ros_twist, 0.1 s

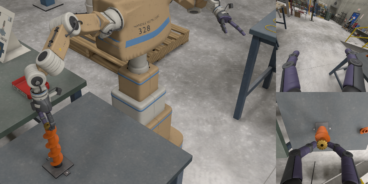R 189 -754 255, 0 0 -100, 100 -10 0, 26, tips 0 -22 145, 0 21 146. L 421 294 298, 86 -42 -29, -31 -88 36, 126, tips 0 75 146, 0 -74 147. Base. Camera 1057 -1205 1162, -51 58 -63, 75 66 -1

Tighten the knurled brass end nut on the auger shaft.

right_twist: {linear: {x: 0.000, y: 0.000, z: 0.000}, angular: {x: 0.01, y: 0.00, z: 0.89}}
right_gripper: {position: 0.031}
right_thumb: {thumb_x: 0.000, thumb_y: -0.017, thumb_z: 0.002}
right_index: {index_x: 0.000, index_y: 0.015, index_z: 0.002}
left_twist: {linear: {x: 0.000, y: 0.000, z: 0.000}, angular: {x: 0.00, y: 0.00, z: 0.00}}
left_gripper: {position: 0.126}
left_thumb: {thumb_x: 0.000, thumb_y: 0.000, thumb_z: 0.000}
left_index: {index_x: 0.000, index_y: 0.000, index_z: 0.000}
cmd_vel: {linear: {x: 0.000, y: 0.000}, angular: {z: 0.00}}
